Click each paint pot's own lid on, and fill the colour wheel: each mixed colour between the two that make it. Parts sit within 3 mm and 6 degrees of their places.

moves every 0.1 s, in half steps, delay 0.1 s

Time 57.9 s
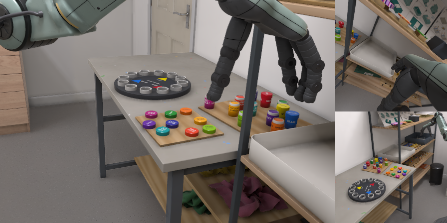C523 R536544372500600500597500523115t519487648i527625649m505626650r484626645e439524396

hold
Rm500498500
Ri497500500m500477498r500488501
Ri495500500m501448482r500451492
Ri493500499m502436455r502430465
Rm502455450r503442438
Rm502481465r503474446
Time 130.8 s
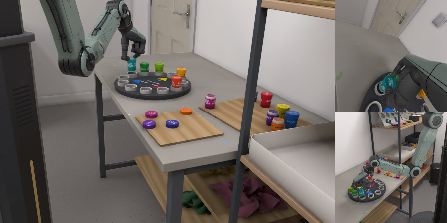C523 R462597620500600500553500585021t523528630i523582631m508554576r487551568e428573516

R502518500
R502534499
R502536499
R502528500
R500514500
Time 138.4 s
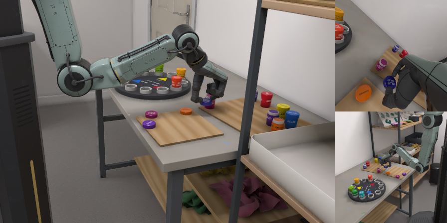C523 R542605523499600500584501554021t522528630i523582630m508553577r487550569e442576488

R584480563
R583480565
R583482565
R584484563
R584486563500498498500
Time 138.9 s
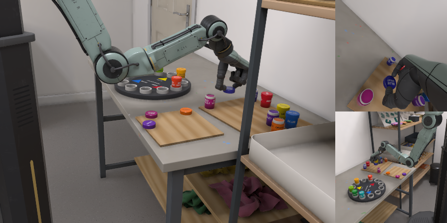C523 R564600541499600500584501555021t522528630i523582630m508554576r487552567e466566498

R583488565
R580494562
R572506554
R560512543
R536508523
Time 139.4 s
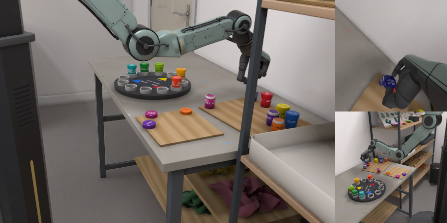C523 R587599560499600499583501555021t522528630i523582630m508554576r487552567e485549509

R511504507503500497500
hold
R499500496
hold
hold
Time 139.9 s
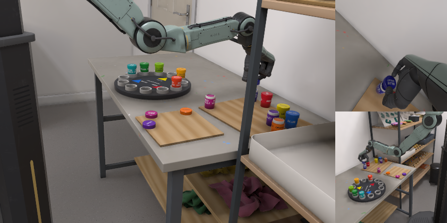C523 R588599560500600501583500555021t522528630i523582630m508554576r487552567e485549509

R500502498
hold
hold
hold
R500522500
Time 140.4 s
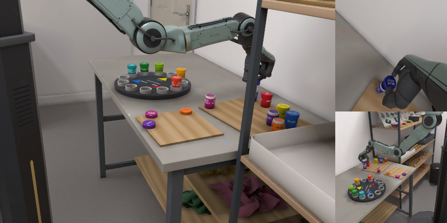C523 R588600560500600501583500555021t522528630i523582630m508554576r487552567e485549509

R500542500498498500500
R498540500
R500526500500500500500
R498526500
R496532499
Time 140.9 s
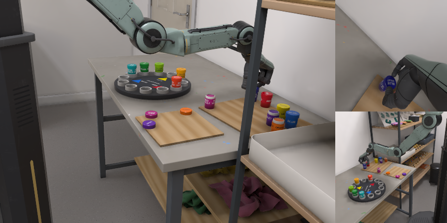C523 R588607560500600500583500556021t522528629i523583630m508554576r487552567e486549509

R494544499
R492552498
R493552496
R495542497
R496508499
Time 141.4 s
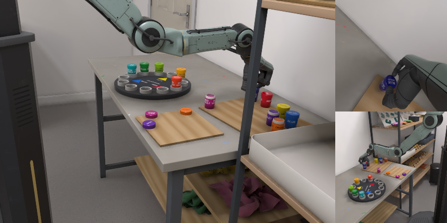C523 R588608560502600501583498556022t522528627i523584629m508554576r487552567e485549509

R498476500
R502470500
hold
hold
hold
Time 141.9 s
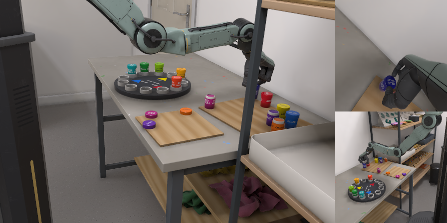C523 R588604560500600500583500556021t522528629i523583630m508554576r487552567e485549509

hold
R500500500
hold
hold
R470482507500498500500
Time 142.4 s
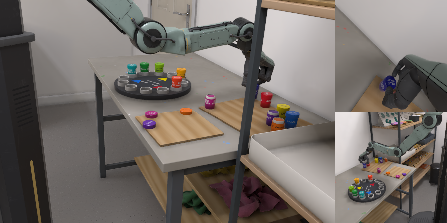C523 R588604560500600500583500556021t522528630i523583630m508554576r487552567e485549509

R441466515500494500500
R422462518500492500500
R409466522500490500500
R400474522500490502500
R400478524500492502500
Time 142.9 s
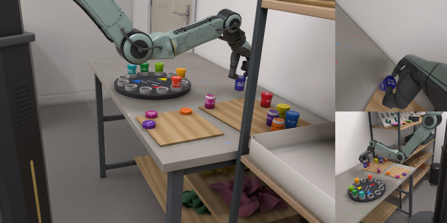C523 R569596564501600500579499561021t522528630i523583630m508554576r487552567e470561507

R398480523500490502500
R396482523500490502500
R396484525500490502500
R396484525500490502500
R397486525500490502500
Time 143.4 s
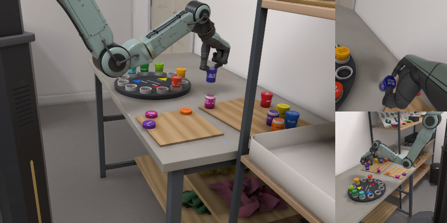C523 R538590571501600500573499568021t522528630i523583630m508554576r487552567e453570505

R397488525500490502500
R396490525499490504500
R396490525499490504500
R396492523500490502500
R396494523501492502500
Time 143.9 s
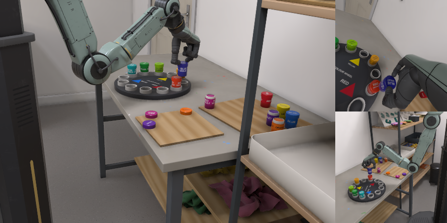C523 R512587576501600500567500574021t522528630i523583630m508554576r487552567e438575501

R396496525501492502500
R396498525500490502500
R396500525500490502500
R396504525500490502500
R398510523500490502500
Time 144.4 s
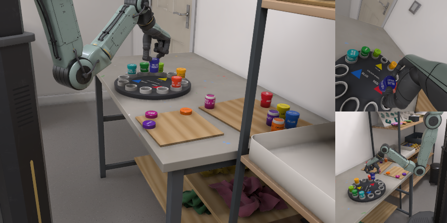C523 R480587583501600500560499580021t522528630i523583630m508554576r487552567e426577496

R398516523500490502500
R405530521500490502500
R420550518501490502500
R443548513502492500500
R476524505
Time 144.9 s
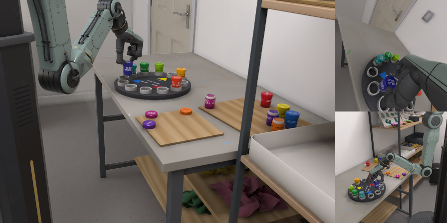C523 R457596587501600500553500585021t522528630i523583630m508554576r487552567e420578487

hold
R502500500
R500500500500500502500
hold
hold
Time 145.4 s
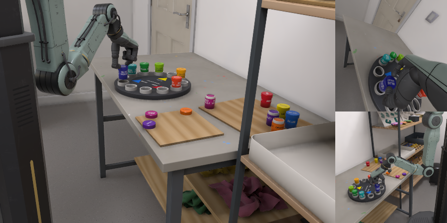C523 R457597587500600500553500585021t522528630i523583630m508554576r487552567e419578487

hold
hold
R500498502
hold
R500498502
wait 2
R502518499t501519492i503482494
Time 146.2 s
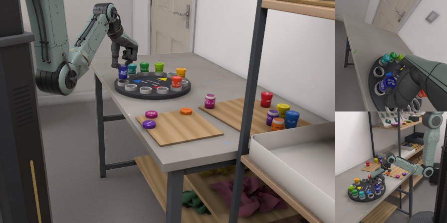C523 R456597588500600500553500585021t522528630i523583630m508554576r487552567e420578487

R502534499
R500536500
R500528502
R500516500i504481491
hold
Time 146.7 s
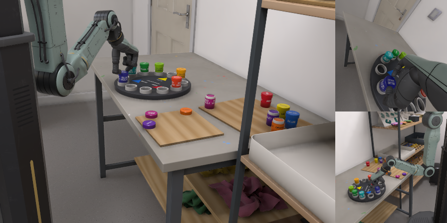C523 R457604588500600500553500585021t522528629i523583632m508554576r487552567e419578484

hold
hold
hold
Rt501509497i501490496
Rt501500500i500499500
R500504500t500499500i500501500
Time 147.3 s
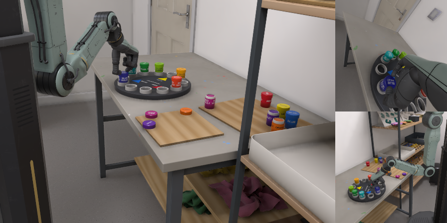C523 R457604588500600500553500585021t522528629i523583632m508554576r487552567e419578484

Rt500499500
Rt500498500i500502500
Ri500502500
Rt499494500i499506500m500500501r500500501
Rt498493504i498508501m500499506r500498505
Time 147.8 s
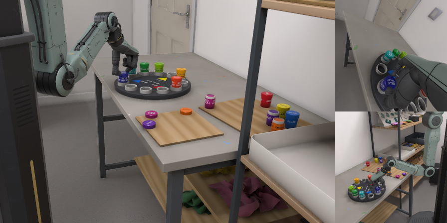C523 R457605588500600500553500585026t522525629i523586632m508554576r487552567e419578484

Rt499495503i498505501m500500507r500497508
Rt500500501m500500507r500497508
R510488484m500500507r500499506
R525466455t501501499m500499506r500500504
R539462431500502500500r500500503
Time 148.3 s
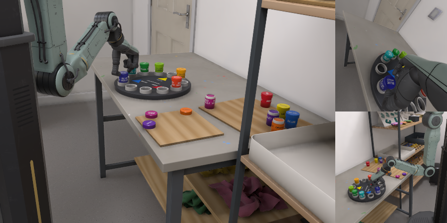C523 R459602585500600500553500585032t521521631i521591633m508553587r487548577e418578482

R548476419500504500500t500500499
R551490413500506500500m500500501
R553496414498506500500
R555500414498508500500
R556504412498510500500
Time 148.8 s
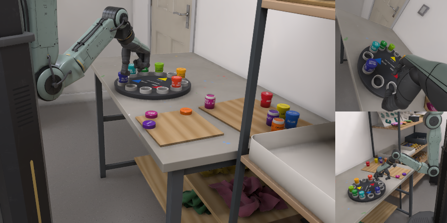C523 R472597563500600501557500583031t521521630i521591633m508552590r487548579e410578474

R553506414498512500500
R552508412499514498500
R550510411499516498500
R546510410498518500500
R542512409498520500500
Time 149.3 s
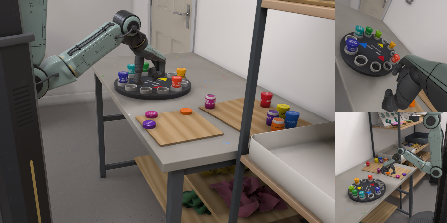C523 R487599539500600501567499575031t521521630i521591633m508552590r487548579e401577475

R537516406498522500500
R529518402498524500500
R521520402496524499500
R506526403496526499500
R492528404498528500500
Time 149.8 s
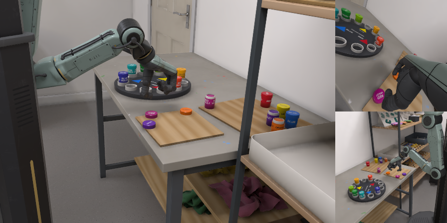C523 R496605510500600501583499556031t521521630i521591633m508552590r487548579e392575481

R474536410498528500500
R461546421496530499500
R463540446496524499500
R481518475498512501500
R497506493498504501500
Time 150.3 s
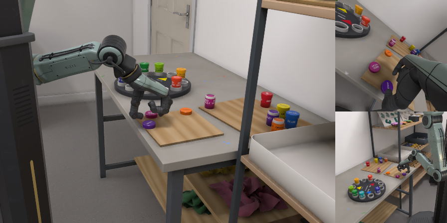C523 R488613492500600501593499537031t521521630i521591633m508552590r487548579e379570490

R502502500
hold
R500508500
R500526500
R500528500
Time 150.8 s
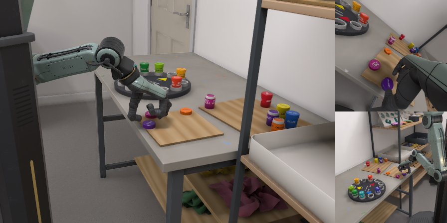C523 R489616492500600500593500537031t521521630i521591633m508552590r487548579e378570489

R500514500
hold
hold
Rt500502499i500498498
Rt501505499i501495498
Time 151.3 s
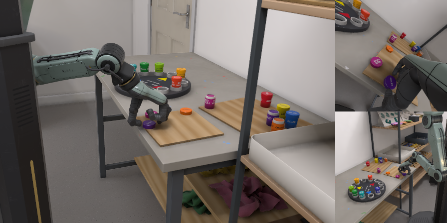C523 R489618492500600500593500537031t521522630i521591632m508552590r487548579e378570490

hold
Rt501503499i501496499
Ri500495500
Ri501495500
Rt500503500i501495500
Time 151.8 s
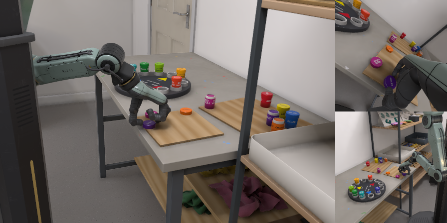C523 R489618492500600500593500537022t523527629i523584630m508552590r487548579e378570490

Ri500498500
Rt500506499i500494498m500500498r500500499
Rt501512496i502488495m500499496r500500496
R506498499t501518494i503483492
R542484504m500500496r500500496
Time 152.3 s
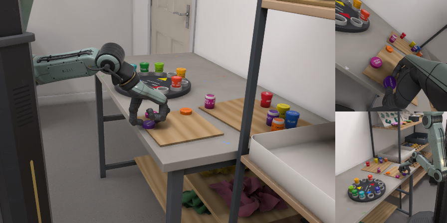C523 R489617492500600500593500537021t522527629i523582631m508552587r487548577e379570489

R581470507t501519493i503481492m500500496r500500497
R601468509500502500500m500500496r500500497
R604472510m500500496r500501497
R604474510500502500500
R602476510t502520492m500500496r500501497
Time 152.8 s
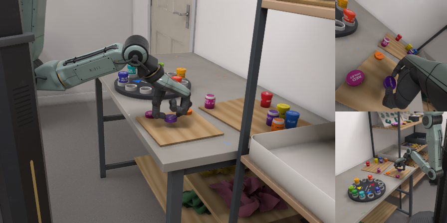C523 R512610495500600500593500536021t522527630i523582631m508552581r487549572e407578484

R602478510500502498500
R603480508500502498500m500501497r500501497
R603480508500502498500
R602480510500502498500
R602482510500502498500m500501499r499502499
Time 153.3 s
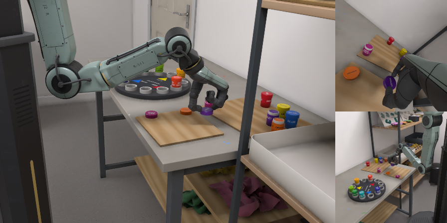C523 R541605498500600500594501535021t522527630i523582631m508553576r487550568e437577483

R602482510500502498500
R605484508500504498500
R605486508
R602486510
R602488510500502498500
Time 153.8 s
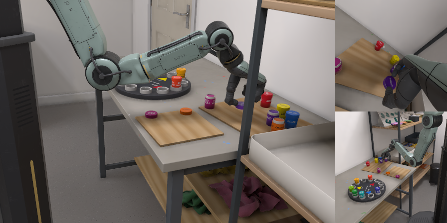C523 R570600501499600500595501532021t522527630i523582631m508554576r486552567e464568485

R601494509
R595500508499502496500
R559504504499502496500
R518502500
hold
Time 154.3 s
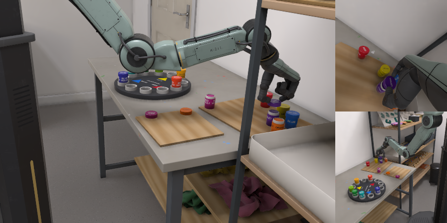C523 R592600504499600500595501531021t522527630i523582631m508554576r486552567e480557486

hold
hold
hold
R502502500
R500502500
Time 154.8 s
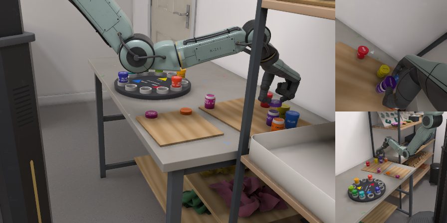C523 R592600504500600500595500531021t522527630i523582631m508554576r486552567e480558486

hold
hold
hold
R500522500
R500540500
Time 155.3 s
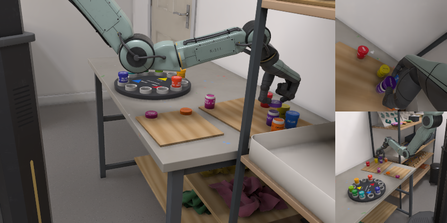C523 R592602504500600500595500531021t522527630i523582631m508554576r486552567e480558486

R500538500
R500526500
R498526500
R496532501
R494542501
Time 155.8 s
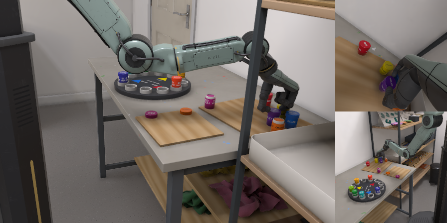C523 R592608504502600500595498531022t522528629i523583631m508554576r486552567e479558486

R494550501
hold
R494540501
R496508501t502518495
R500476500
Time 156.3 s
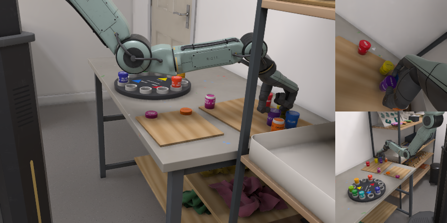C523 R592608504501600500595499531022t522528629i523583631m508554576r486552567e478559486

R502470500
hold
hold
hold
R502500500t502520492
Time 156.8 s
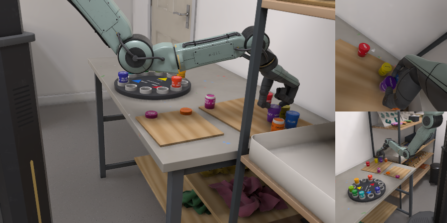C523 R592604504501600500595500531021t522527630i523582631m508554576r486552567e479558486

hold
hold
R498496500
hold
hold
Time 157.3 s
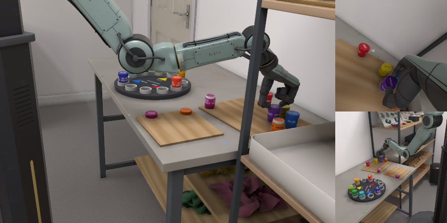C523 R592604504500600500595500531021t522527630i523582631m508554576r486552567e479558486

hold
hold
R466474521500496500500
R433452540500490500500
R414458552500488500500
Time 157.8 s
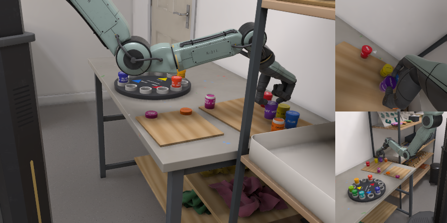C523 R585599508501600500594499534021t522527630i523582631m508554576r486552567e474562487

R407474556500488502500
R405484556500488502500
R405488556501488502500
R402490557501488504500
R402492557501488504500
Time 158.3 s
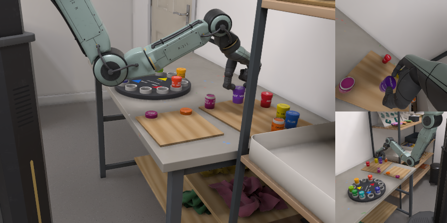C523 R556593524501600500589499545021t522527630i523582631m508554576r486552567e456571490

R402494557501488502500
R402496557500488502500
R402498557500488502500
R402498557501488502500
R402500559501488502500
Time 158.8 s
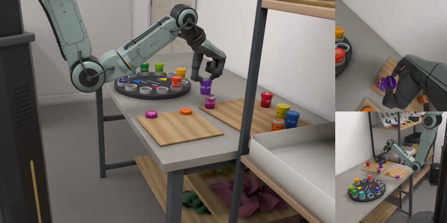C523 R532592537501600500584499553021t522528630i523582631m508554576r486552567e438576491

R402500559501488502500
R402502557500488502500
R403502555500488502500
R403502555501488502500
R402504557501488502500
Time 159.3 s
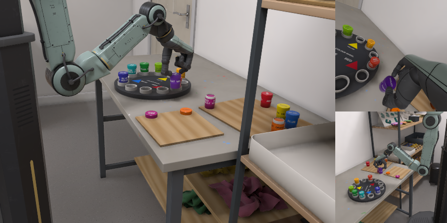C523 R502592554501600500578500563021t522528630i523582631m508554576r486552567e423578487

R404504558501488502500
R405504556501488502500
R405508556501488502500
R405510556502488500500
R405514556502488500500
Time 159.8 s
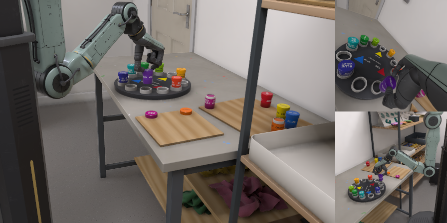C523 R478594567501600500571500570021t522528630i523582631m508554576r486552567e417578481

R412518551500488502500
R448514531
R483504510501498502500
hold
hold
